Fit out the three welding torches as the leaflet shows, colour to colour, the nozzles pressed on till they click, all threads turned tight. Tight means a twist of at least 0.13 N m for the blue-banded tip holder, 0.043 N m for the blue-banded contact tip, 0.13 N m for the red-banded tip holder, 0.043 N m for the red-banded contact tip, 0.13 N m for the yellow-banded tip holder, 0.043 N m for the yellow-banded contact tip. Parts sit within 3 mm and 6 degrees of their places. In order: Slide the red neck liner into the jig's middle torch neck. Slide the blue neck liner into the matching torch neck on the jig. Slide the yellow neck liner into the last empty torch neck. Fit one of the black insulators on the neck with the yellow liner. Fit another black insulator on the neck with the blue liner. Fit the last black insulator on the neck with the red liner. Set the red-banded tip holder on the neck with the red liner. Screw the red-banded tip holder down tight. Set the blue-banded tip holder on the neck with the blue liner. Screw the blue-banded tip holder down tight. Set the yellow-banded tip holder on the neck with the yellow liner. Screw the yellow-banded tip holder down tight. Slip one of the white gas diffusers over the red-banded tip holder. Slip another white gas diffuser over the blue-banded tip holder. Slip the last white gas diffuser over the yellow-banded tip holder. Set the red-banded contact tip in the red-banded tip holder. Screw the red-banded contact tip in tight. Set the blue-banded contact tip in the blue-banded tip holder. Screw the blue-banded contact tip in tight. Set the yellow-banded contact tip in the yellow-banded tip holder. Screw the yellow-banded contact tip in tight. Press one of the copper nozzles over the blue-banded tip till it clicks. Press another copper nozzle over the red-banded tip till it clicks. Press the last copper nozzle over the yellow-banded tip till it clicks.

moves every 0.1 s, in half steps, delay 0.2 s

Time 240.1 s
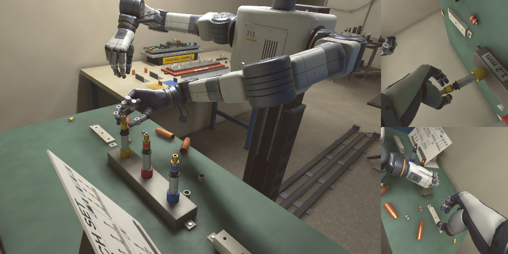C529 R448568465500600500476500403029t515524625i524569626m506569625r490540566l478539560e466537569 L459587414453524415588500452029t515475624i524431625m506431625r490459566l479461560e543540379

R511508444500446500500 L512426484520500488500
R511508442500446500500 L527430465530500483500e551440451
R513508442500446500500e469518427 L547448441538500479500
R513508442500446500500 L564470421544500477500
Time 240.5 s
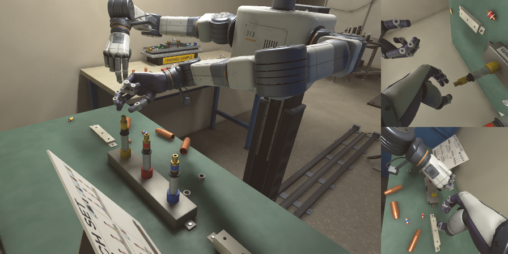C529 R450570454500600500511500401029t515524625i524569626m506569625r490540566l478539560e459541557 L461574412455535418588499452029t515475624i524431625m506431625r490459566l479461560e547533375

R511506442500446500500 L578488404546498475500
R513510442500446500500 L586502394546498475500
R511508442500446500500 L586506392546500475500
R511508444500446500500 L588508392546500475500e647490455
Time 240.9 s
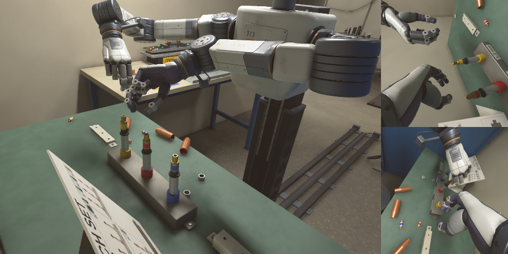C529 R452571443500600500548500412029t515524625i524569626m506569625r490540566l478539560e453545541 L475570396464564433588499452029t515475624i524431625m506431625r490459566l479461560e567525360

R511506444500444500500 L588508390546500475500e637490471
R511508444500446500500 L586510390546498475500
R511508442500446500500 L586512390548498475500
R511508442500446502500 L582518394548500475500
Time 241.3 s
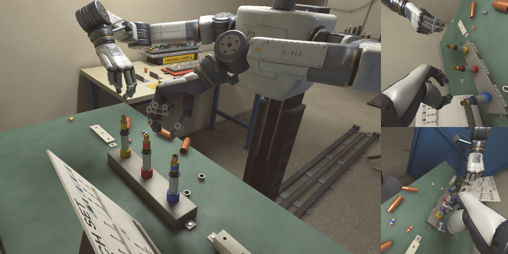C529 R455573431500600500578500437029t515524625i524569626m506569625r490540566l478539560e451547522 L493572375477587457588500452029t515475624i524431625m506431625r490459566l479461560e596524350

R511508442500446502500 L570526409546500475500
R511508444500446500500 L557534429540500477500
R509512450500452500500e524480409 L535536453532500483500
R507512460500462500500 L518534476520500488500
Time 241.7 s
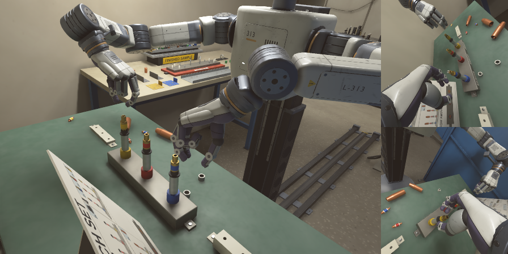C529 R457574419500600500596500471029t515524625i524569626m506569625r490540566l478539560e452547500 L509577356493599487588500453029t515475624i524431625m506431625r490459566l479461560e614528349

R505512474500474502500 L506524492512500492500
R504510486500484500500 L502512500
R500508494
R500504498500498500500
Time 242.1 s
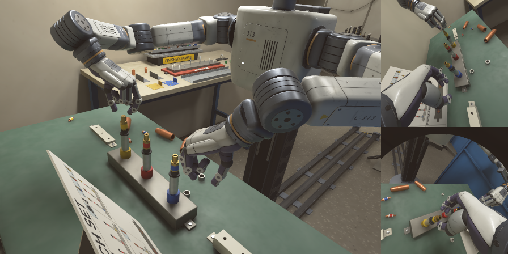C529 R458577412500600500600500495029t515524625i524569626m506569625r490540566l478539560e457544485 L513583351500600500588500452029t515475624i524431625m506431625r490459566l479461560e614532348

hold
R500500500
hold
hold
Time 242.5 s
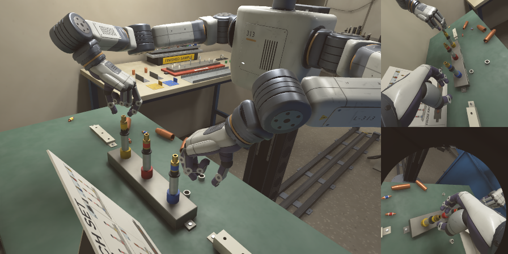C529 R458578411500600500600500497029t515524625i524569626m506569625r490540566l478539560e458544483 L513583352500600500588500453029t515475624i524431625m506431625r490459566l479461560e613533348

R500504500t500505499i500498500
R500512500t501511498i500495499m500496499r500500498l500500498
R500522502t500505499i500498499m500499500r500500499l501500500
R500530502t501509498i499496499m500496499r500500498l501501498
R500532502t500499500i500500501m500500501r500500501l500500501
R500530500t500505499i500497500m500497499r500501499l500500499
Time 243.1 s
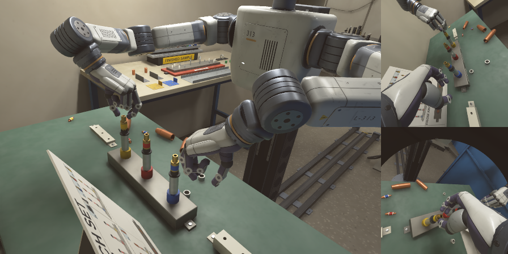C529 R458581411500600500600500497019t515532623i524565625m506567625r490540565l479539559e458545483 L513583351500600500588500453029t515475624i524431625m506431625r490459566l479461560e613533348

R500524500t499494502i501501501m500500501r500500501l500500501
R500516498r500500501
Rt500494501
R500502500t500497500i500501500
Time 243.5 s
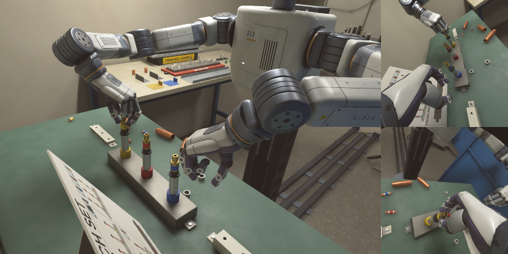C529 R458586412500600500600500497018t515532624i524564625m506565625r490540565l479539559e458548484 L513583352500600500588500453029t515475624i524431625m506431625r490459566l479461560e613533348

Rt500499500
hold
Rt500505500i500494500m500495500
Rt500506500
Ri500494500m500495500
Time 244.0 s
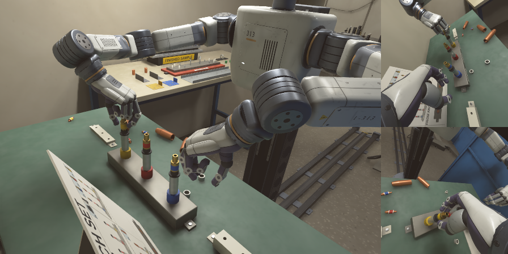C529 R458587412500600500600500497023t515528624i524565626m506566625r490540566l479539559e458549484 L513583352500600500588500453029t515475624i524431625m506431625r490459566l479461560e613533348

R500500500500502502500t500505500i500496500m500495500
R500500500500508502500t500501499i499498499m500499499
R500500500500518500500t501506498i499496498m500497498r500500499
R500500500498532500500t501511496i499494497m500496497r500500497l500500497
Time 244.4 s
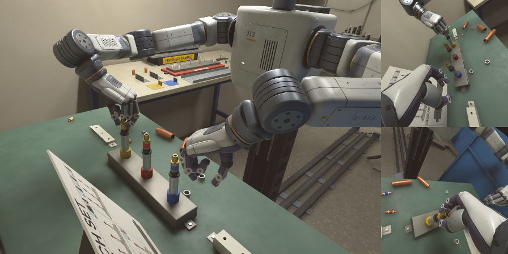C529 R458587411500600500600500496013t515532625i524560626m506560626r490540566l479539559e458549484 L513583352500600500588500453029t515475624i524431625m506431625r490459566l479461560e613533348

R500500500498558500500t501514496i499493498m500495498l501500497e479512560
R500500500500582500500m500495498r500500497
R500500502500602500500i498493498r500500497l501501498
R500500502498612500500l501500498
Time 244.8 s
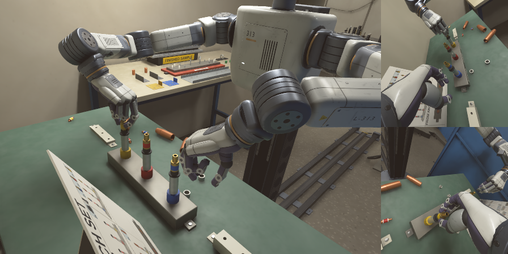C529 R458587411499600500594501466011t514534624i525560625m506560625r490540563l479539557e456550491 L513583351500600500588500453029t515475624i524431625m506431625r490459566l479461560e613533348

R500500502498612500500t503512497r500500497l500500498
R500500500498608498500r500500497l500500498e489488574
R500500500500602498500
R502500500500600500500t503512496r500501497l500501498e499500528
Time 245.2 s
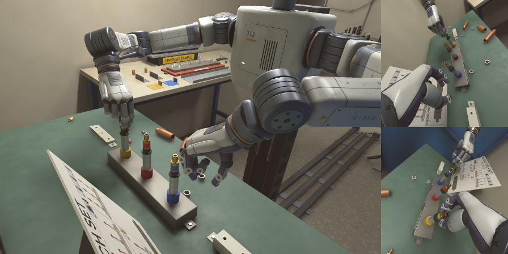C529 R458587412499600501544501410011t514534624i524559625m506560625r490540560l479540555e452553510 L513583352500600500588500453029t515475624i524431625m506431625r490459566l479461560e613533348

R502500500500600500500
R502500500500604500500
R502500500500608500500r500501499l500501499
R502500498500614500500
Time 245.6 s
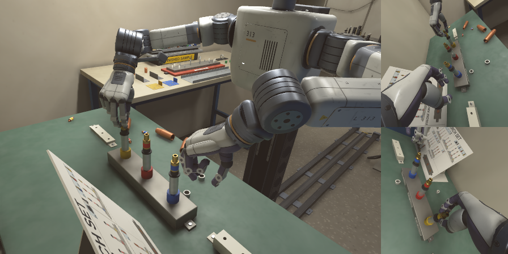C529 R459587412500600500476500403011t514534624i524560625m506560625r490541557l478541552e451552516 L513583352500600500588500453029t515475624i524431625m506431625r490459566l479461560e613533348

R500502498500618500500
R500500498502620500500r499501499l500501499
R502500498504620500500e526492389
R502502498504616500500e522454396
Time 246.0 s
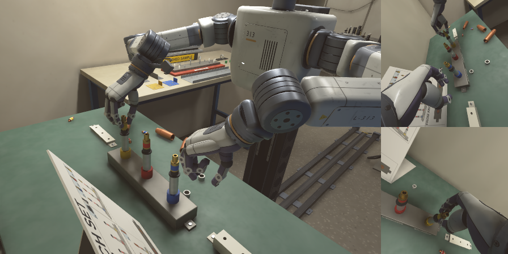C529 R459587412501600499414500449011t514534624i524559625m506560625r490541557l478542552e453555505 L513583352500600500588500453029t515475624i524431625m506431625r490459566l479461560e613533348

R502502498504610500500e516400406
R502500498504614500500e522372410
R500500500504616500500t505511497m500494498r500501500
R500500500504604500500
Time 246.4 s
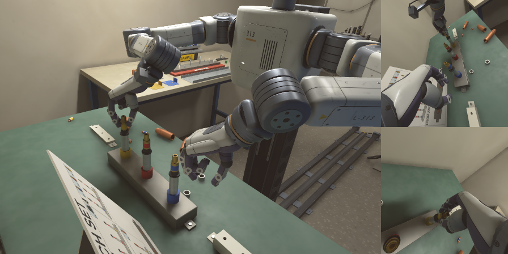C529 R459587411500600499403501526011t514534624i524559625m506560625r490542556l478542551e457546486 L513583352500600500588500453029t515475624i524431625m506431625r490459566l479461560e613533348

R500498500502582498500e533442449
R500498500502550498500
hold
hold
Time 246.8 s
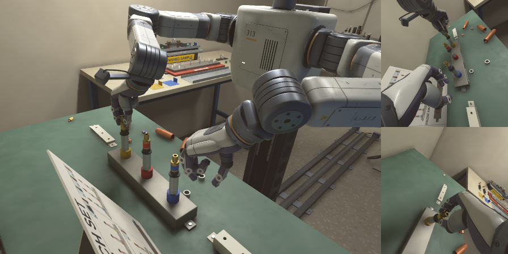C529 R459587411499600499439500580011t515534624i524559625m506560625r490543556l478542551e463528472 L513583351500600500588500453029t515475624i524431625m506431625r490459566l479461560e613532348

Rt503508498i499495499m500497499
Rt502507498i499496499m500498499
Rt501503499i500498499m500499499e502490500
R500500498500498500500t500499500i500501500m500501500e504482498
R500500498500484500500t500497500i500503500m500503500e502466506
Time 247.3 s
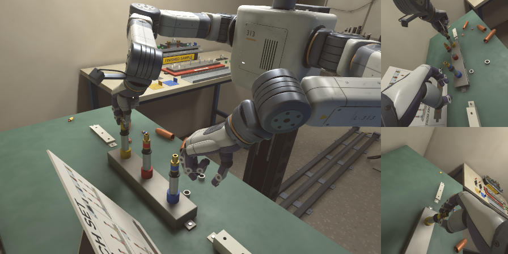C529 R459587411500600500443500582012t515533624i524560626m506560625r490543556l478542551e464527470 L513583352500600500588500453029t515475624i524431625m506431625r490459566l479461560e613532348

R500500500500464500500t500496500i500503500m500503500e500452510
R500500502500432500500t500497500
R500500502500404498500e477456552 L500500500
R500500502500388498500i500502500r500500501l500499501
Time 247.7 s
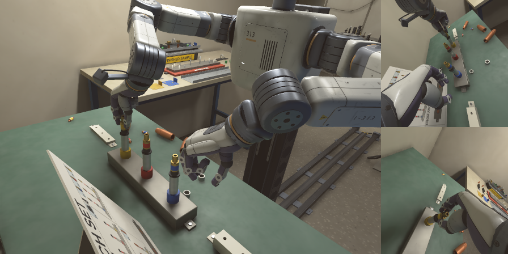C529 R459587411500600500434500575017t515531624i524562626m506563625r490543556l478542551e465521471 L513583351500600500588500453029t515475624i524431625m506431625r490459566l479461560e613533348

R500498502500386500500r500499502l500500502
R500500502500384500500m500501500r500498506l501498504
R500500502500384500500i499500500r500499504l501498506
R500500502498384500500l501499504
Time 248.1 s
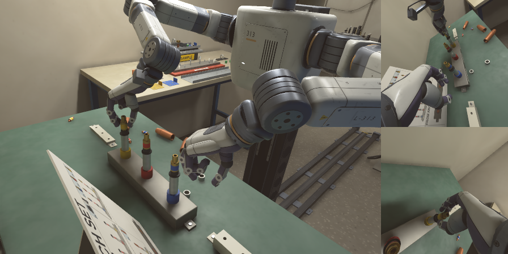C529 R459587411500600500401500512020t515529624i524564626m506564625r490543557l478542552e459514484 L513583352500600500588500453029t515475624i524431625m506431625r490459566l479461560e613533348

R500498502498386498500r500498503l500500502e474510603
R498498502498394498500r500498504l500500502
R498498500498404500500e489508570
R498502500498414498500
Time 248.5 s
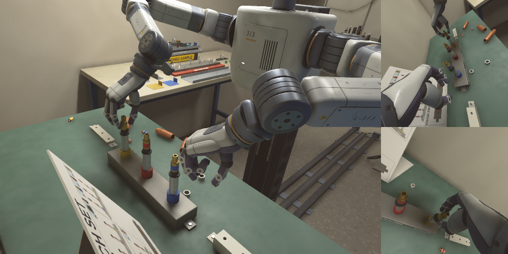C529 R459587412500600501423501436020t515529624i523565626m506565625r490541562l478540557e453515504 L513583352500600500588500453029t515475624i524431625m506431625r490459566l479461560e613533348

R496500498500422498500r500501501
R496500498500428498500r500501501l501499501
R496500498498430498500
R498500500498428500500e492556504
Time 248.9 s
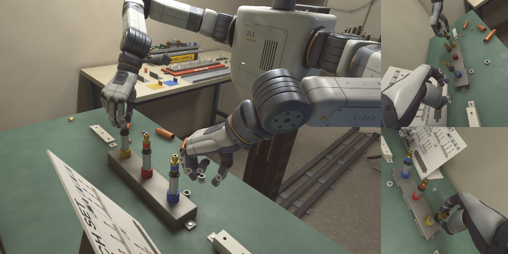C529 R459587412500600501477501403021t515529624i523565626m506565625r490539565l478540558e451517514 L513583352500600500588500453029t515475624i524431625m506431625r490459566l479461560e613533348

R498500500498424500500e492582494 Le502492500
R498502500500420500500e496596478 Le502492500
R496502500500408500500
R498502500500394500500
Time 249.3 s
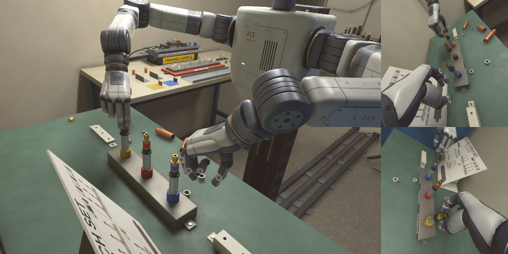C529 R459587412499600500527500404021t515529624i523565626m506565625r490540566l479539559e450527515 L513583352500600500588500453029t515475624i524431625m506431625r490459566l479461560e613532348

R500500496500386500500
R502500496500386500500
R502500498500400500500
R500500500502422502500e526482415
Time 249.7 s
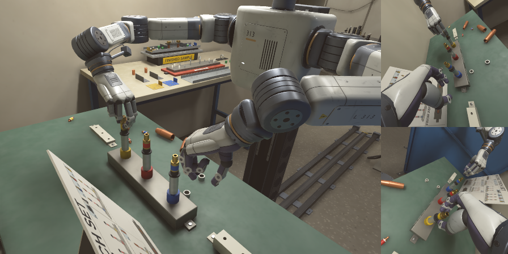C529 R458587412500600500583500444021t515529624i523565626m506565625r490540566l479539559e451539502 L513583352500600500588500453029t515475624i524431625m506431625r490459566l479461560e613532348

R498500500502454502500
hold
hold
hold
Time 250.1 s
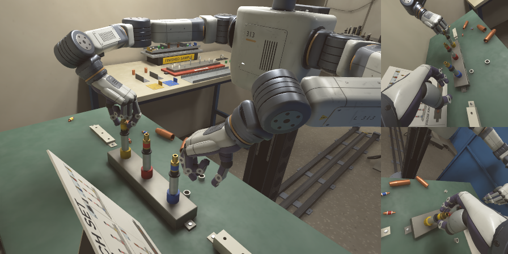C529 R458587411501600499600499494021t515529624i523565626m506565625r490540566l479539559e456538486 L513583351500600500588500453029t515475624i524431625m506431625r490459566l479461560e613532348

R500500500
hold
Rt500505500i500494500m500495500
hold
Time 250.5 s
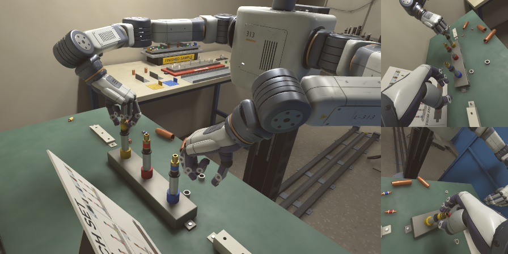C529 R458587411500600500600500497021t515529624i523565626m506565625r490540566l479539559e456538485 L513583352500600500588500453029t515475624i524431625m506431625r490459566l479461560e613532348

R500500500500502500500i500494500
R500500500500504500500t500499500i500498499m500495500
R500500500500512500500t500504499i500496499m500498499
R500500500500524500500t501510497i499495498m500497498r500500498l500500498
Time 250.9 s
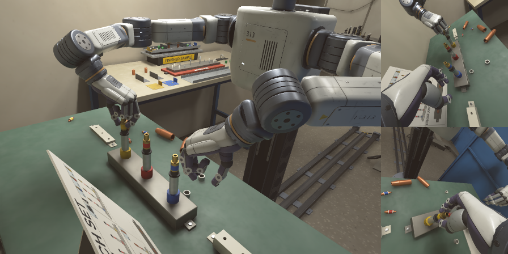C529 R458587411500600500600500496014t515532625i524560626m506561625r490540566l479539559e456538485 L513583352500600500588500453029t515475624i524431625m506431625r490459566l479461560e613532348

R498502500500544500500t502515496i499493498m499496498r500500497
R498502500500570500500t502512496i499495498l501500497
R500500502500592500500t502511497i499494498r500500497e474492593
R502500502500608500500t502511497i498493498m500496498r500500497l501501498
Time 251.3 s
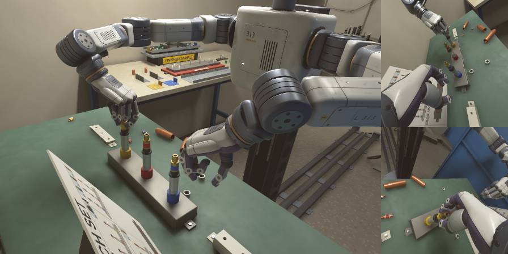C529 R458587411500600500598500479012t515533624i524559626m506560625r490540564l479539558e454538490 L513583351500600500588500453029t515475624i524431625m506431625r490459566l479461560e613532349

R502500502498608500500t502512497i498492498m500495498l500500498e484472596
R502500500498600500500r500500497l500500498e491460574 Le498496500
R502500500498590500500m500496498l500500498
R502500500500582500500t503512496r500501497l500501498
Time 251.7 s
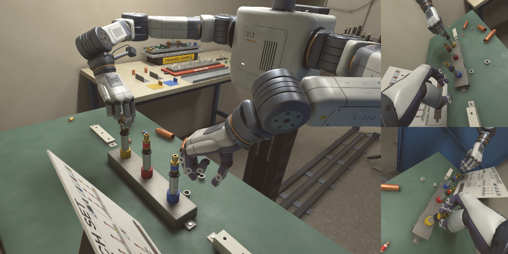C529 R458587412500600501562501421011t514533624i524559626m506559625r490540561l479540555e450536509 L513583352500600500588500453029t515475624i524431625m506431625r490459566l479461560e613532348

R502500500500578500500
R502502500500576500500
R502502500500580500500r500501498l500501498e502486490
R502500500500586502500
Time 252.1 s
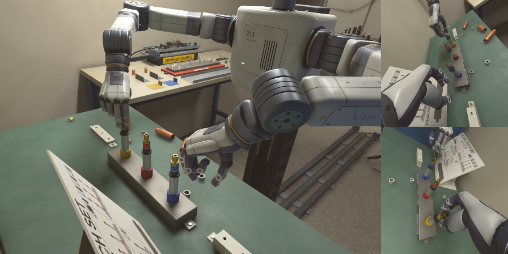C529 R458587412500600501506501400011t514533624i524559626m506559625r490540558l478540553e450527517 L513583351500600500588500453029t515475624i524431625m506431625r490459566l479461560e613532348

R502500498500594502500
R502500498502604502500i498492497m500495498r499502499
R502502498502614500500
R502502496502618502500e520496394
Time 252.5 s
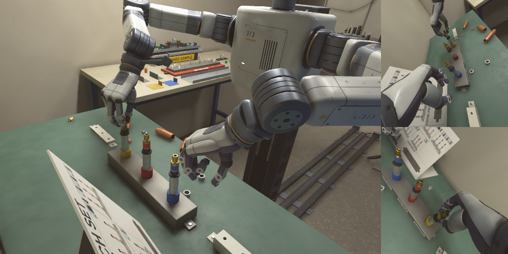C529 R459587412500600500450500414011t514534624i524559626m506560625r490541556l478541551e450525513 L513583352500600500588500453029t515475624i524431625m506431625r490459566l479461560e613532348

R502500498502620502500
R500500498502620502500e534504389
R502502498504620500500e542490393
R502502498504620500500e552458399
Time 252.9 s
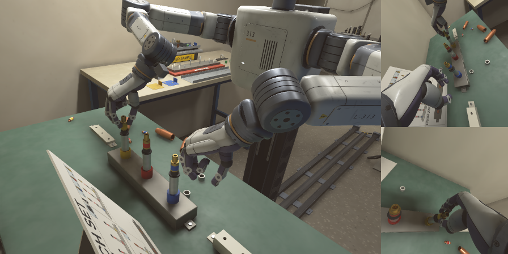C529 R459587412501600499403500476011t514534624i524559626m506560625r490543556l478541551e453525495 L513583352500600500588500453029t515475624i524431625m506431625r490459566l479461560e613532349

R500500498504618500500t505512496e556456407
R500500498504602500500e547478429
R500500498502580500500e535492449
R500500498502546500500
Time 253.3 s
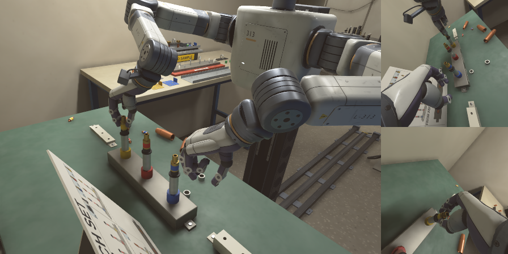C529 R459587411500600499417501556011t514534624i524559626m506559625r490543556l478541551e462520476 L513583352500600500588500453029t515475624i524431625m506431625r490459566l479461560e613532349

R500500498502518500500
hold
hold
Rt502506498i499495498m500498499
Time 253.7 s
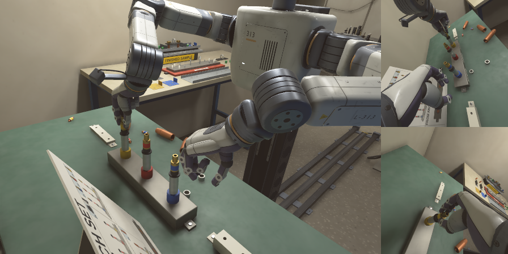C529 R459587411500600500443500582011t515534624i524560626m506559625r490543556l478541551e467519469 L513583352500600500588500453029t515475624i524431625m506431625r490459566l479461560e613532348

R500500498500496500500t500499500i500499500m500499500
R500500498500482500500t500498500i500502500m500502500
R500500500500460498500t500497500i500503500m500504500
R500500500500428498500m500503500e483470536
R500500500500402500500t500499500
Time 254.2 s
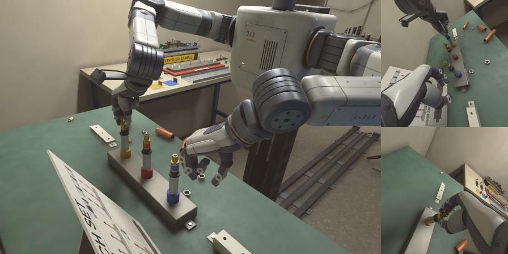C529 R459587411500600500439500579013t515532624i524561626m506560625r490543556l478541551e466518470 L513583352500600500588500453029t515475624i524431625m506431625r490459566l479461560e613532348

R502498502500388500500i500503500r500500501l500500501
R502498504500384500500i500502500r500499502e468472579
R500498502500384500500
R500500502500386500500t500499500m500501500r500498503l500500501e468488595
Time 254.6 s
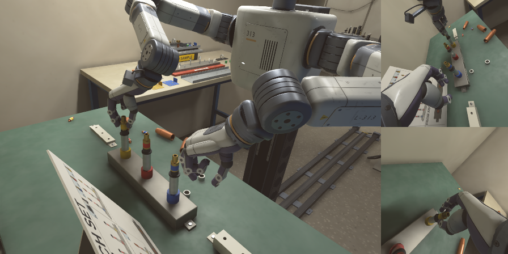C529 R459587411501600500404501530018t515530624i524564626m506563625r490543556l478541551e461513479 L513583351500600500588500453029t515475624i524431625m506431625r490459566l479461560e613532348

R498502502500384500500r500498506l501498504
R498500502498388500500t500499501l501499503e474508601
R498500502498396500500r500500504l501498505
R498498500500404498500m501500500r500501503l501499504e493494560
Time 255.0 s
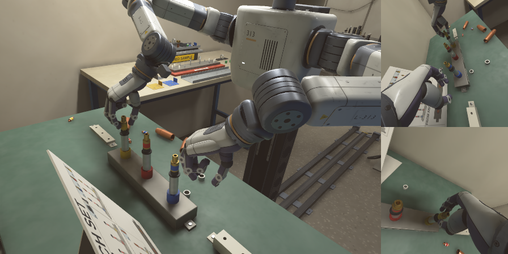C529 R459587411500600501413501450020t515530624i524565626m506564625r490541560l478541553e455510498 L513583351500600500588500453029t515475624i524431625m506431625r490459566l479461560e613532348

R498500500500414498500i500499500r500500502
R496498498498426498500r500500502
R496500500498432498500l500500501
R496500498498434500500
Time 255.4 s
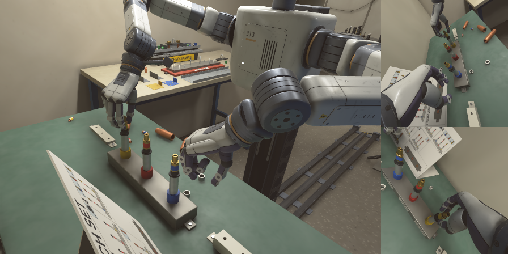C529 R459587412500600501465501406020t514529625i524565626m506564625r490541565l479539558e453510511 L513583352500600500588500453029t515475624i524431625m506431625r490459566l479461560e613532349

R496500498498430500500e484576512
R498500498500428500500e484600506
R498502500500424498500e490604488 Le498496500
R498502500500412500500e499592462 Le502498500
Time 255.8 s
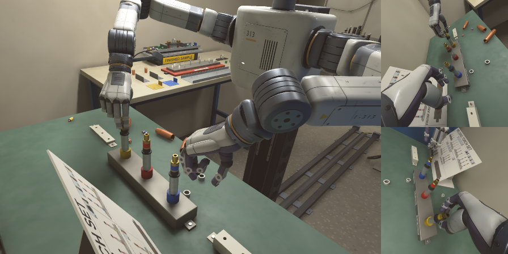C529 R459587411499600500512500401020t514529625i524564626m507564625r490540566l479539559e451519514 L513583352500600500588500453029t515475624i524431625m506431625r490459566l479461560e613532348

R498502500500396500500
R500500498500386500500
R500500496500384500500
R502500498500398500500
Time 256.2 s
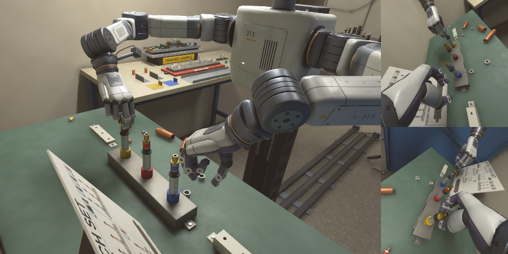C529 R458587412500600500567500426020t514529625i524564626m507564625r490540566l479539559e450537508 L513583352500600500588500453029t515475624i524431625m506431625r490459566l479461560e613531348

R502500498502418502500e528486411
R500500500502450502500
R498498500502478502500
hold
